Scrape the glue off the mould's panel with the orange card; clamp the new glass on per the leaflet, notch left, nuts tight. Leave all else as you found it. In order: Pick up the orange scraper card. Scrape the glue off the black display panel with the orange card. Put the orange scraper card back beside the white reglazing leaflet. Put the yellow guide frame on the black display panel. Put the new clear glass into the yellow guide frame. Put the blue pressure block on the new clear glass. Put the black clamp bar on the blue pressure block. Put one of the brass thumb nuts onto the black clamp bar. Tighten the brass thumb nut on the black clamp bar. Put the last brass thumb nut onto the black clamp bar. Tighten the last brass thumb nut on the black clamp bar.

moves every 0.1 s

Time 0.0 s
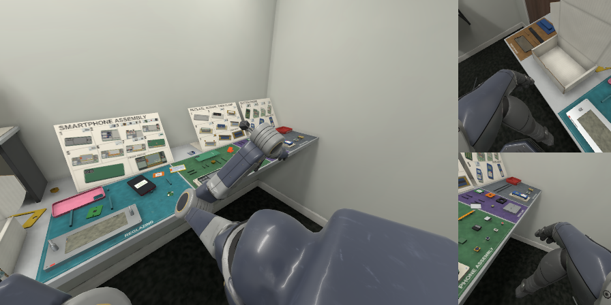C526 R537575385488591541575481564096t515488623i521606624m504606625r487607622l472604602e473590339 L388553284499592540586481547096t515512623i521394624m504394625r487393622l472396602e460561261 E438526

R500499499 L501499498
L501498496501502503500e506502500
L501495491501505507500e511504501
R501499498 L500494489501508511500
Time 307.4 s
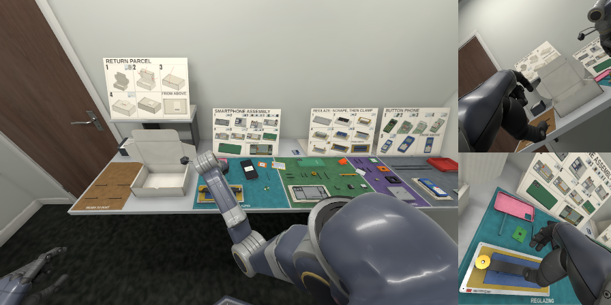C540 R489638369500600500526500597041t515519624i524575625m506575625r490540566l478539560e518630289 L390622281512557581492582443042t515492618i515414619m507456574r490460566l479461560e450637216 E470540

R550504510500495500500
R550504510500495500500
R550504510501495500500
R550505510501496500500
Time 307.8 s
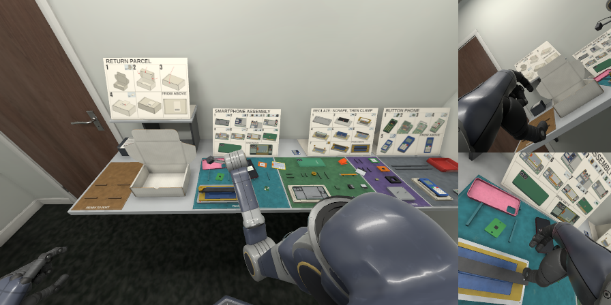C540 R510640374500600500518500598041t515519624i524575625m506575625r490540566l478539560e526633287 L390622281512557581492582443042t515492618i515414619m507456574r490460566l479461560e450637216 E470540

R551505510500496500500
R550504510500495500500
R550504510500495500500
R550504510500496500500
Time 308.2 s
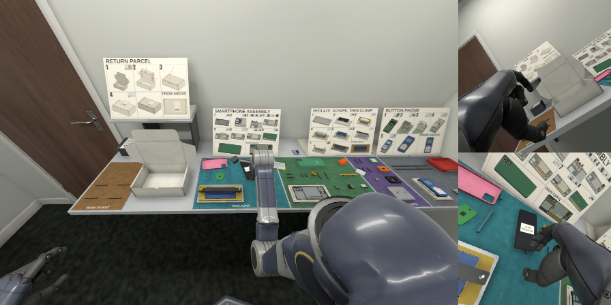C540 R532642378500600500511500599041t515519624i524575625m506575625r490540566l478539560e530633288 L390622281512557581492582443042t515492618i515414619m507456574r490460566l479461560e450637216 E470540

R550503510501496500500
R550504510501496500500
R550504510500496500500
R550504510500495500500
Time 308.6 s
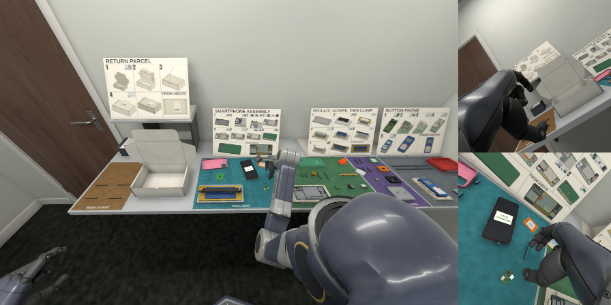C540 R554644383499600500505500600041t515519624i524575625m506575625r490540566l478539560e534632295 L390622281512557581492582443042t515492618i515414619m507456574r490460566l479461560e449637216 E470540

R549504510500495499500
R549504509501496499500
R550504509501496500500
R550504510500495500500
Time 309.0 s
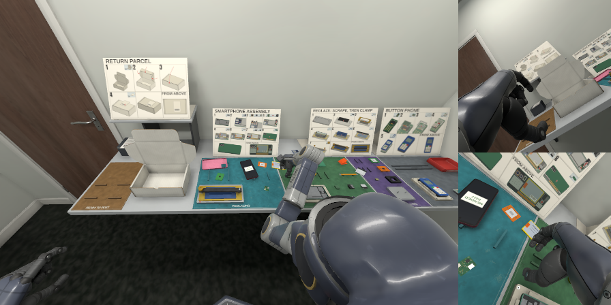C540 R576646388500600500497500600041t515519624i524575625m506575625r490540566l478539560e541627304 L390622281512557581492582443042t515492618i515414619m507456574r490460566l479461560e449637216 E470540

R549503510500495500500
R549503510501496499500
R550503509501496499500
R550504509500495500500
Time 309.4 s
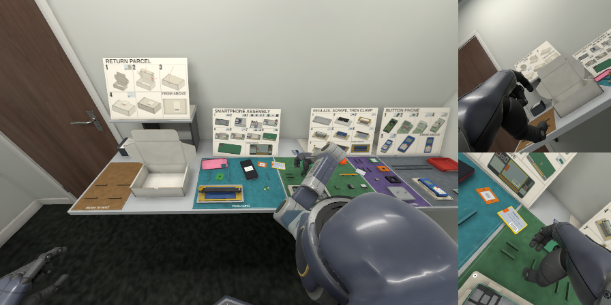C540 R598648393500600500490500600041t515519624i524575625m506575625r490540566l478539560e554619314 L390622281512557581492582443042t515492618i515414619m507456574r490460566l479461560e449637216 E470540

R549503510501495500500
R547503510501495499500
R538502507500496499500
R527501504500497499500
